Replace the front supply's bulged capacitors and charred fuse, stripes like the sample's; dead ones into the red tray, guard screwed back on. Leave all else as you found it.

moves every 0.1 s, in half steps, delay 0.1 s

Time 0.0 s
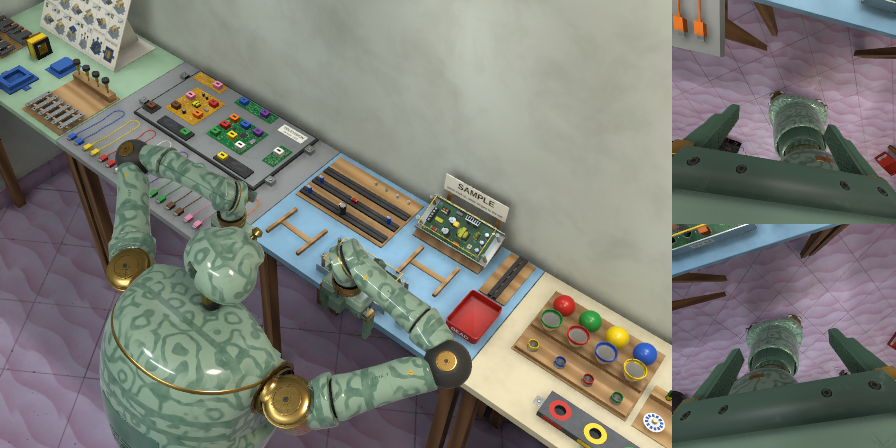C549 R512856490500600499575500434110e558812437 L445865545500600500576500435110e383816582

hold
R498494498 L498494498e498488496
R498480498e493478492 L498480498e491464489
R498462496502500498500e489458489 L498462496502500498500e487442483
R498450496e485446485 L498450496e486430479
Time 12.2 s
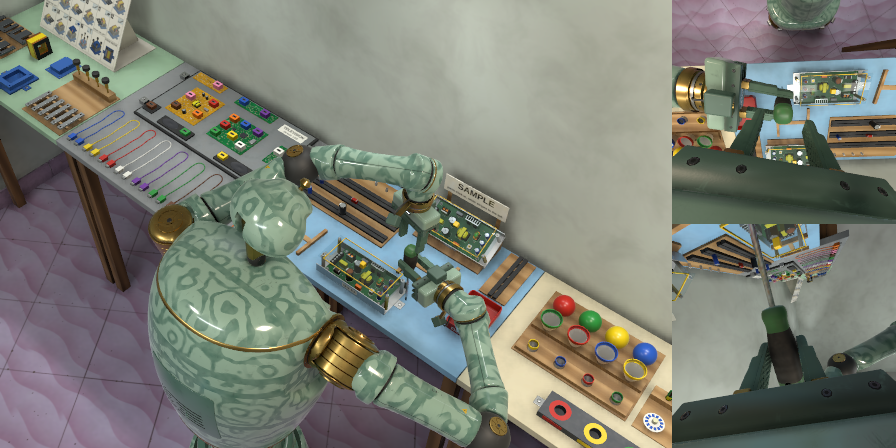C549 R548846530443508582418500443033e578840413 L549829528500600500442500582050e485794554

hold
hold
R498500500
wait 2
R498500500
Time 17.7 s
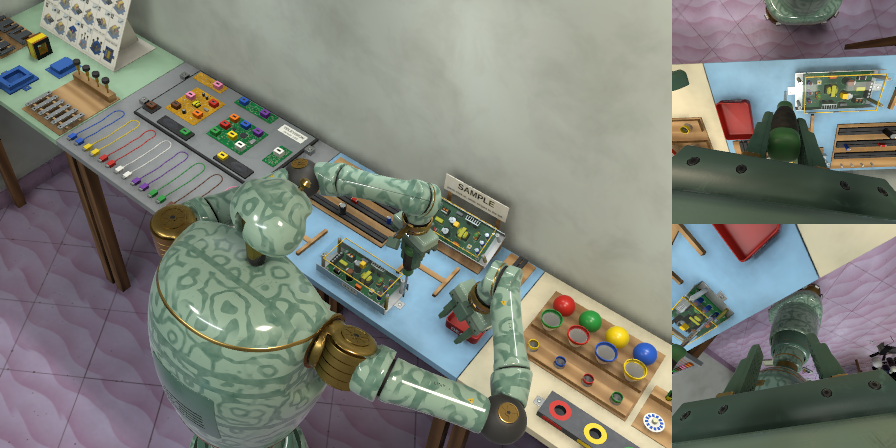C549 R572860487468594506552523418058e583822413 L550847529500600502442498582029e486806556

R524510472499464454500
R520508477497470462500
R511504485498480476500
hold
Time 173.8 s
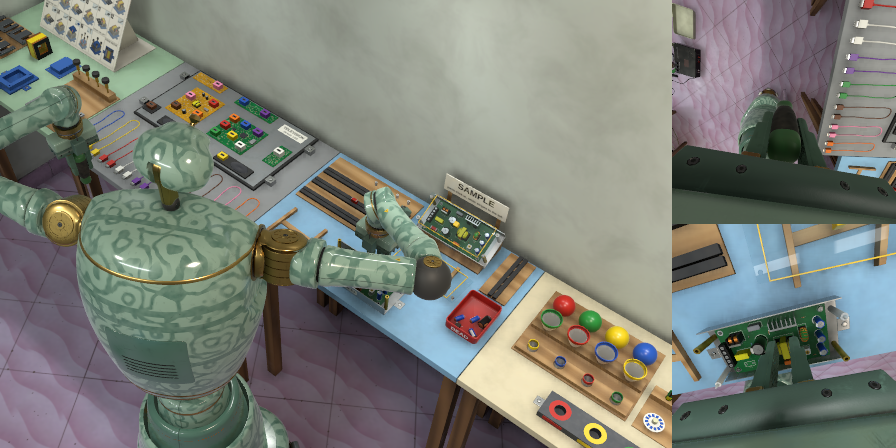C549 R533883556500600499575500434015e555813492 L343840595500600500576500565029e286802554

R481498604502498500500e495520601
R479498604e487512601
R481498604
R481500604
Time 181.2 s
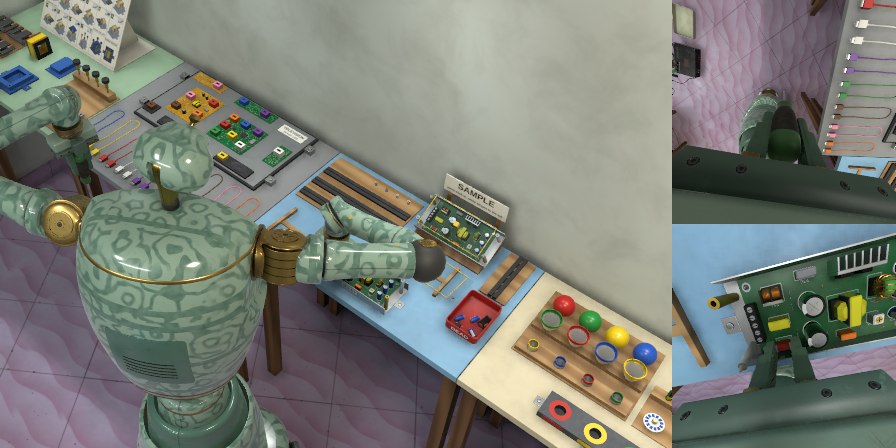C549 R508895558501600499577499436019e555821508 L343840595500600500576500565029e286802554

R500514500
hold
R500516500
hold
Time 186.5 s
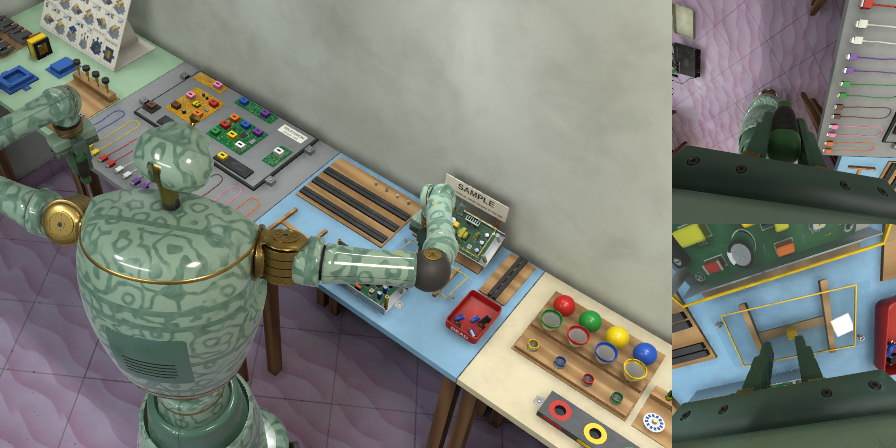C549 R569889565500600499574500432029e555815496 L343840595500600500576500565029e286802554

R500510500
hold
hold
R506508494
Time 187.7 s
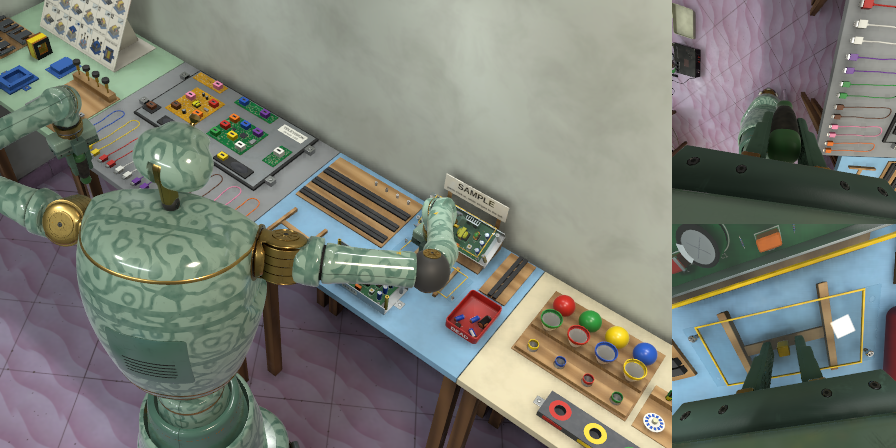C549 R571898562500600500574499432029e555816497 L343840595500600500576500565029e286802554

R500500500502500500481
hold
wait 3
R498498498500500500496
R498498498500500500504
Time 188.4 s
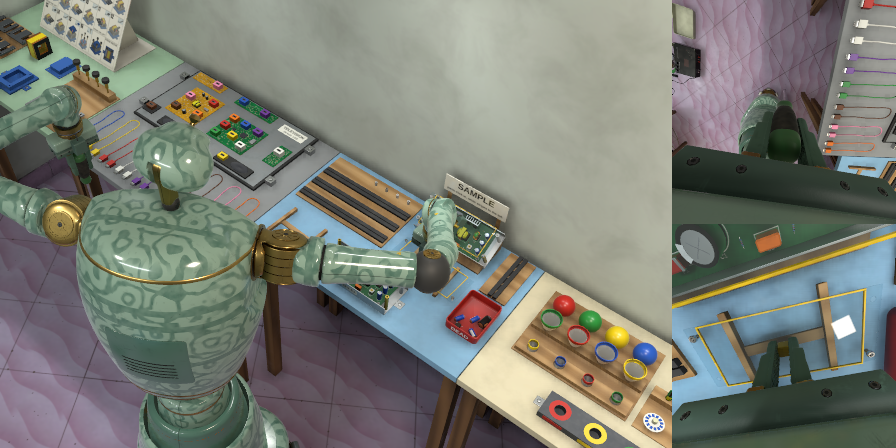C549 R571898563500600500574500432013e555816497 L343840595500600500576500565029e286802554

R500498500
hold
hold
R500486500
R500470498
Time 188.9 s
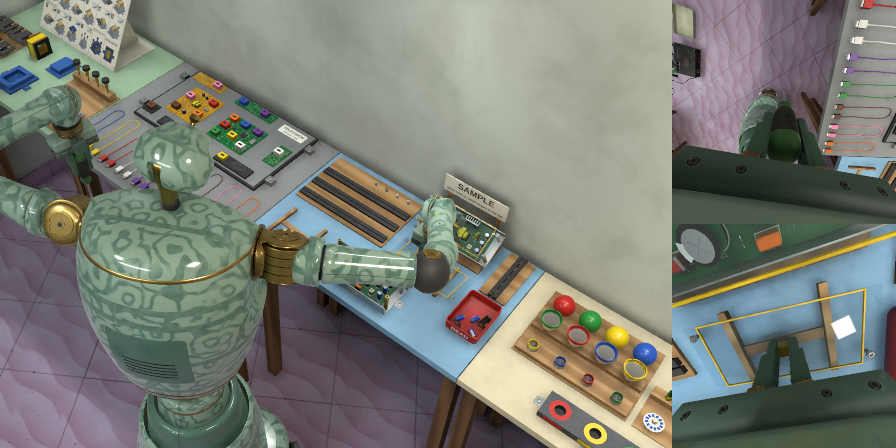C549 R571898563500600500574500432013e555816497 L343840595500600500576500565029e286802554

R498450498
R494436498
R474436494
R451444489
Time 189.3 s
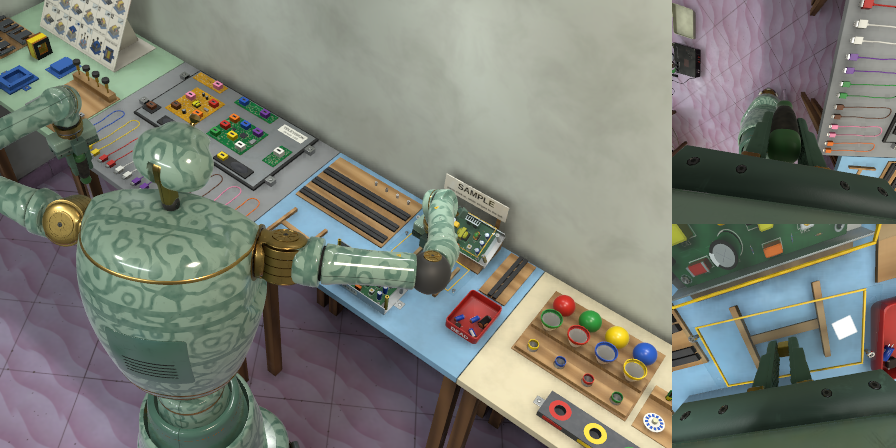C549 R570888563501600501574500432013e555814494 L343840595500600500576500565029e286802554

R433466489498498500500
R419488486498496500500
R415500486
R415500484500498502500
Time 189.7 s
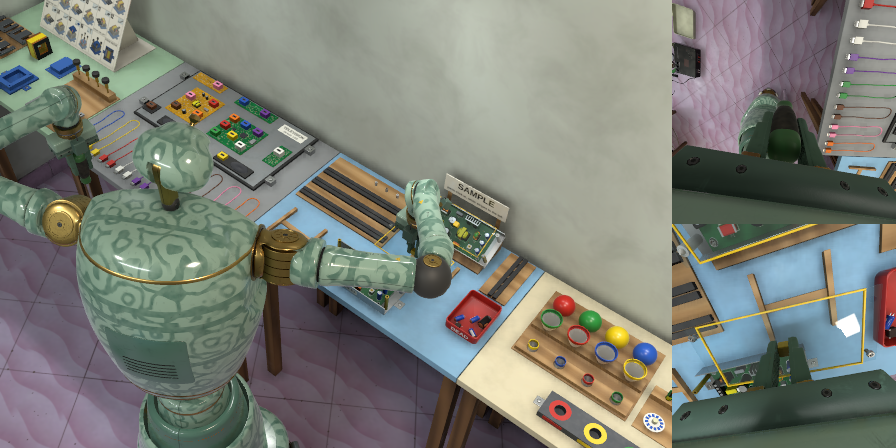C549 R556880560501600500575499433013e555811489 L343840595500600500576500565029e286802554

R415500484500496502500
R415500484
R417502486498498500500
R423504487498498500500
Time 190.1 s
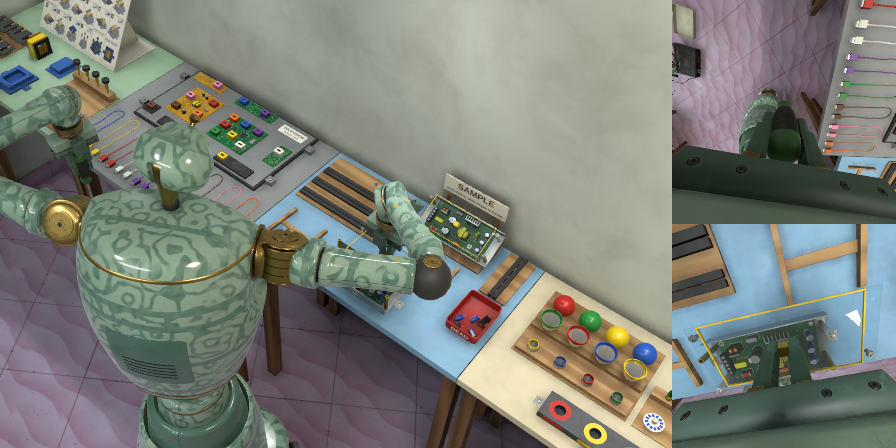C549 R537880557501600500576499435013e554811488 L343840595500600500576500565029e286802554

R445514490500498502500
R470522494500498502500
R488516497
hold
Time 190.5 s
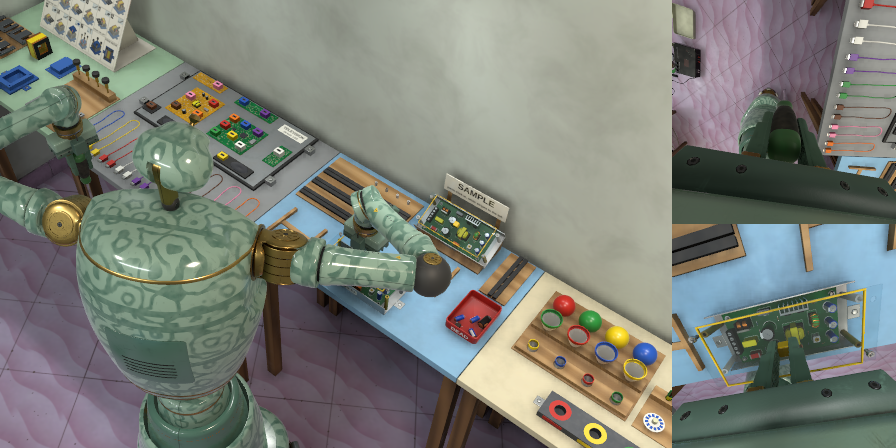C549 R525883555501600500577499436013e555813491 L343840595500600500576500565029e286802554

hold
R500498500
hold
R502502500
R504504500500498500500
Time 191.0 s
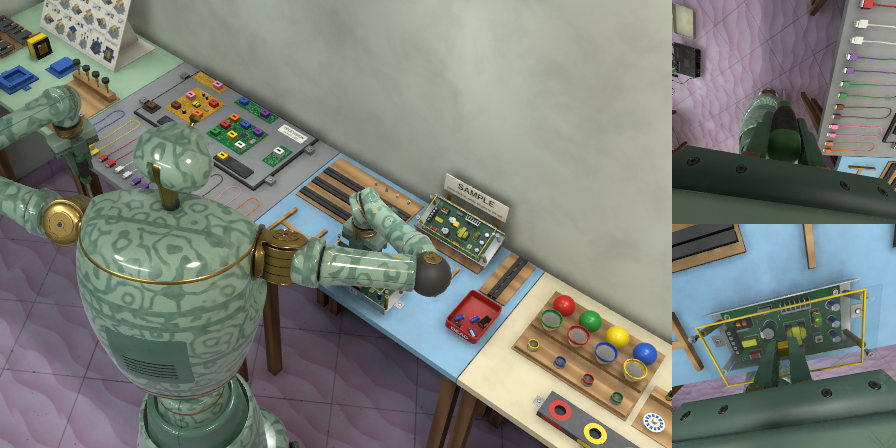C549 R525884555501600500577499436013e555813492 L343840595500600500576500565029e286802554

R504504498
R500504498502500502500
R500504500
hold
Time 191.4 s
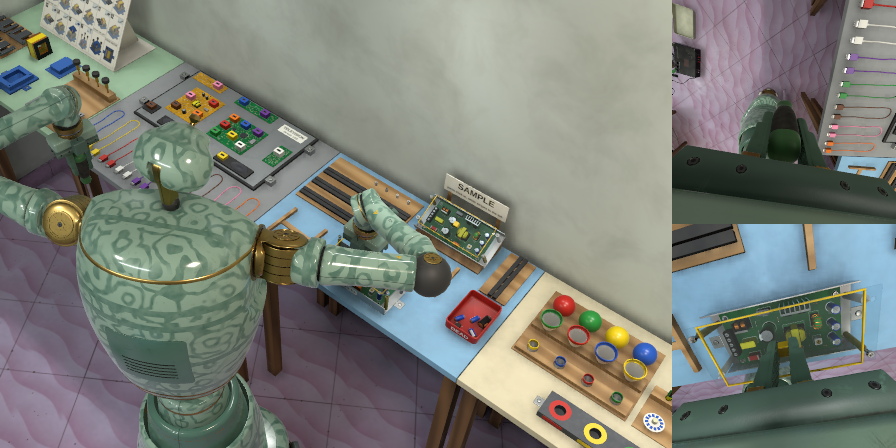C549 R525885555500600500577500437013e555813491 L343840595500600500576500565029e286802554

hold
hold
R498500498
hold
R500500500
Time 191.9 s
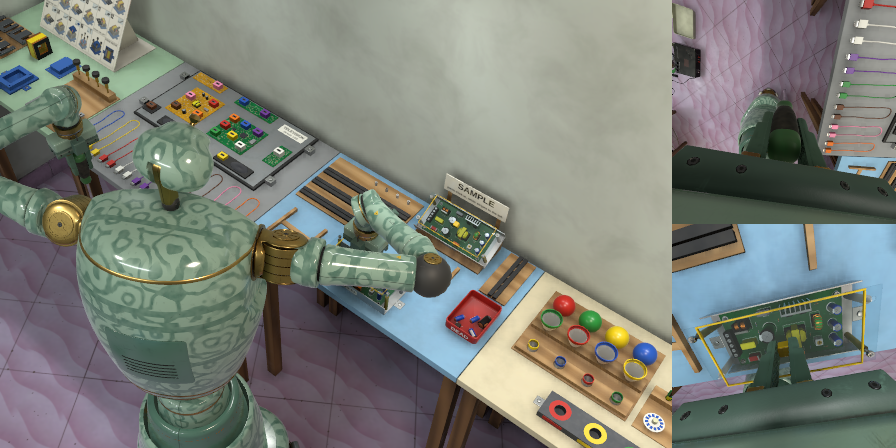C549 R525885555500600500577500437013e555813491 L343840595500600500576500565029e286802554

R500500500502500500500
hold
R500500498
hold
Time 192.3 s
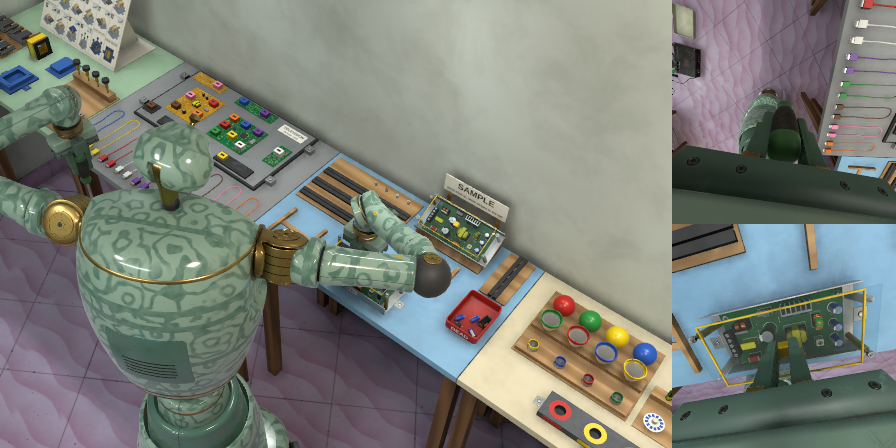C549 R525886555500600501577501436013e555813491 L343840595500600500576500565029e286802554

hold
hold
R500500500502500502500
hold
hold
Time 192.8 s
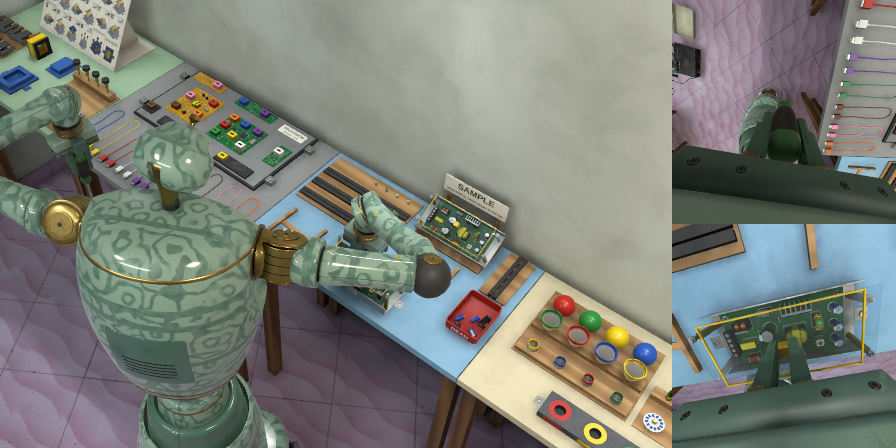C549 R525886555499600502577502436013e555813491 L343840595500600500576500565029e286802554

R500500498
hold
R500500498
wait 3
R500500498500502500500
hold
hold
R500500498498500500500
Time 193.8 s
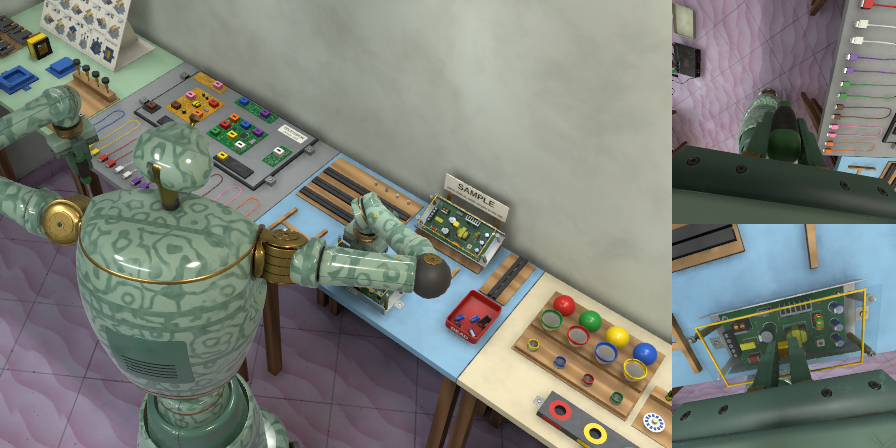C549 R525886555499600502577502436013e555812490 L343840595500600500576500565029e286802554

hold
hold
hold
R502500500500500498500
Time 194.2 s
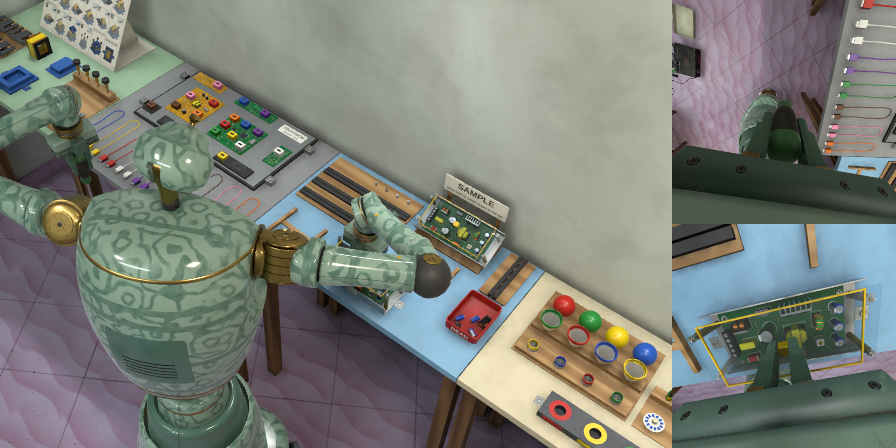C549 R525886555499600501577501436013e555813491 L343840595500600500576500565029e286802554

hold
hold
R500500500498502498500
hold
R500500502498500498500
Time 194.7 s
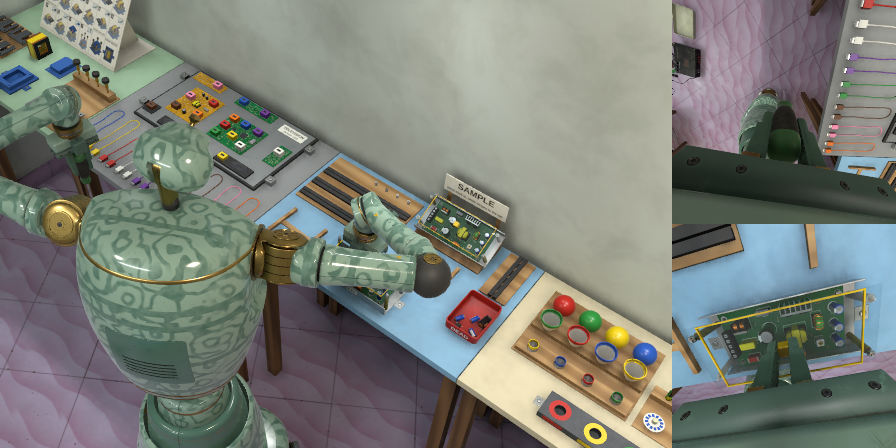C549 R525887555500600501577501436013e555813491 L343840595500600500576500565029e286802554

R500498500
hold
hold
hold
R500502500
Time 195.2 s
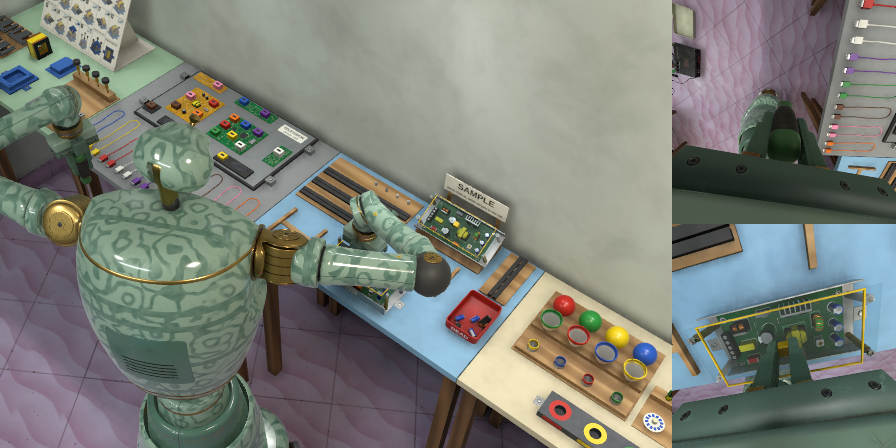C549 R525887555501600500577499436013e555814492 L343840595500600500576500565029e286802554

R498504500502500500515
hold
hold
hold
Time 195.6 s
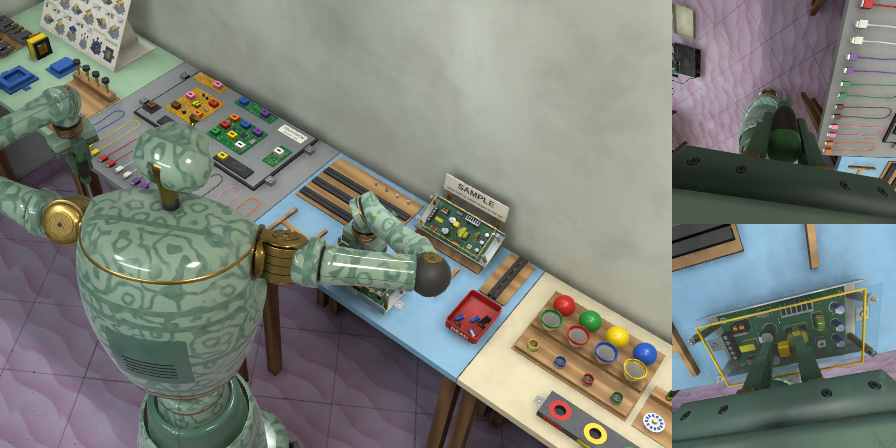C549 R525887555501600500577500436028e555814492 L343840595500600500576500565029e286802554

R500498498
R500486498
R500470500
R500458500
R500452498
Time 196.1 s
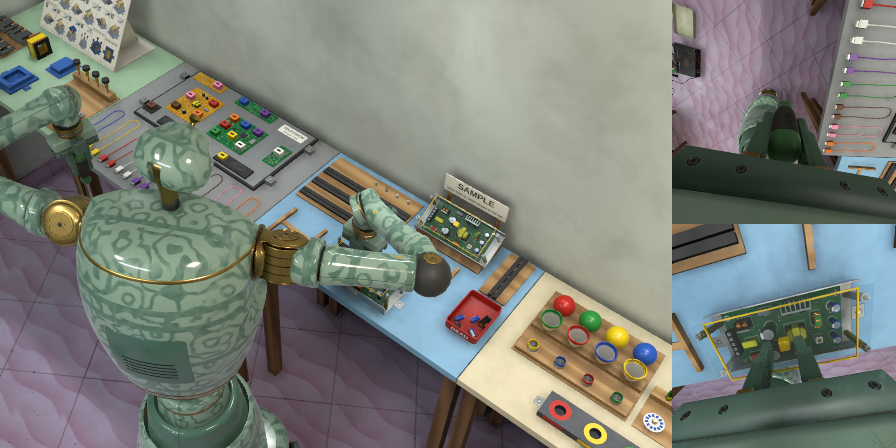C549 R525883555501600500577500436028e555813491 L343840595500600500576500565029e286802554

R500456498
R500468498
R500484500
R500494500
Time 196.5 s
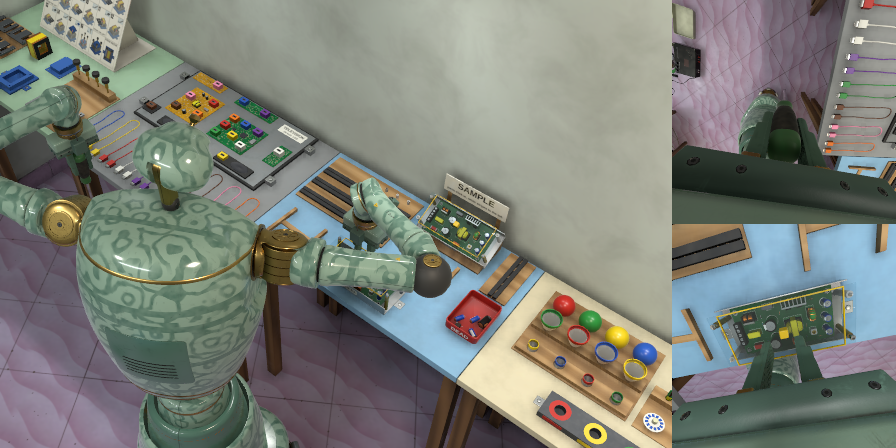C549 R525875555501600501577500436028e555811490 L343840595500600500576500565029e286802554

hold
hold
hold
B499495493
B497486480
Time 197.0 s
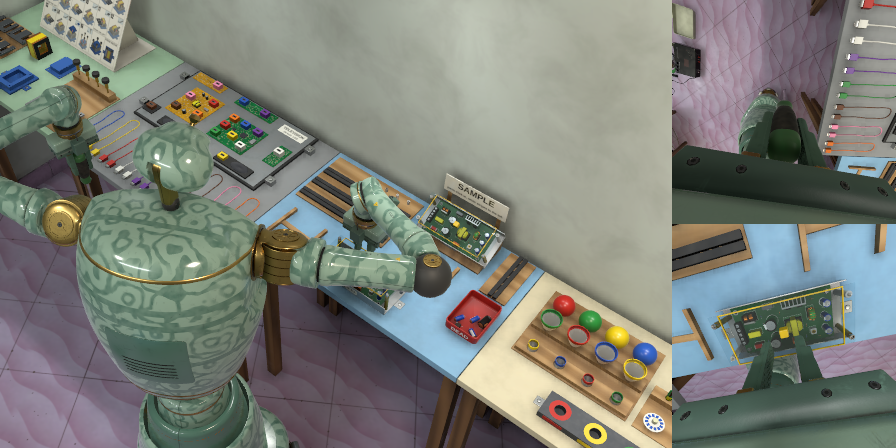C549 R525874555501600500577499436028e555811490 L343840595500600500576500565029e286802554

B494477466
B491470454
B489463445
B488458437
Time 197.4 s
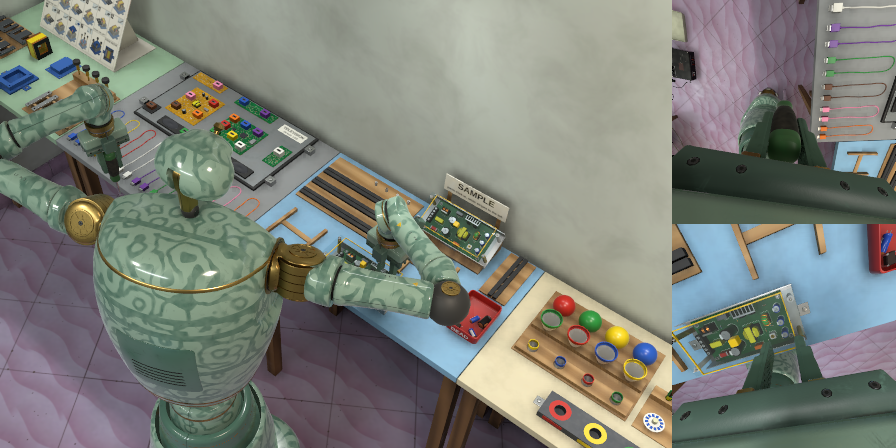C549 R542874536501600500569499427028e562811472 L366840598500600500583500555029e301802561

B487456434
B487456433
B487457435
B489461440
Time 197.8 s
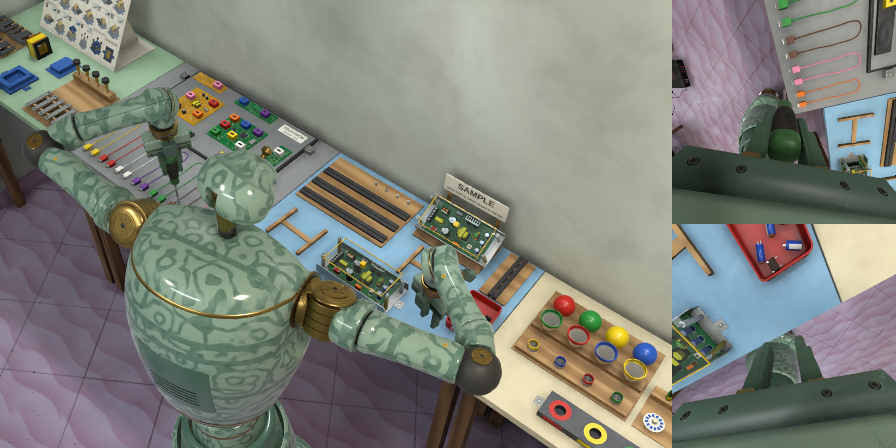C549 R565874499501600500552500415028e572811433 L405840595500600500593500537029e334802572

B491467449
R496498502500500500500 B493474460
R496498502 B495481472
B498491487
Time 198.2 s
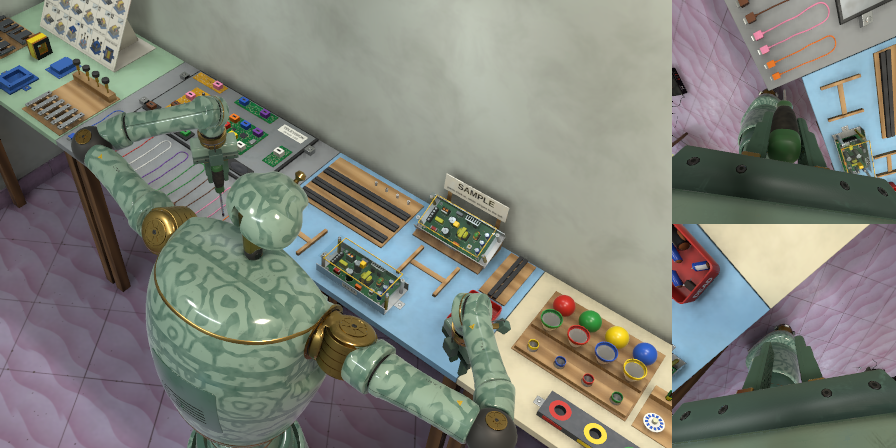C549 R577875470501600500540500408028e574811401 L433840588500600500597500524029e361802577

hold
hold
L520500499500486500500 B500500500
L548498493500472500500
